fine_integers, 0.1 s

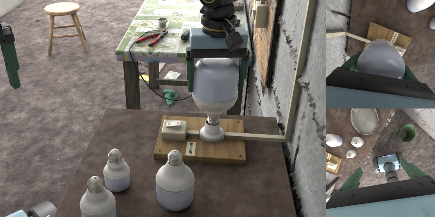R 419 51 287, 0 0 -100, 0 -100 0, 110. L 443 514 154, 0 1 -100, -62 -79 -1, 95. Camera 977 -31 554, -68 51 -52, 61 79 -2
41852,5122,28719,-31416,0,8,11000,44265,51372,15429,-29634,10263,-11,9506

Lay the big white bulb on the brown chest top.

41845,5114,28727,-31415,1,5,11000,44190,51300,16629,-29620,10254,-16,9124
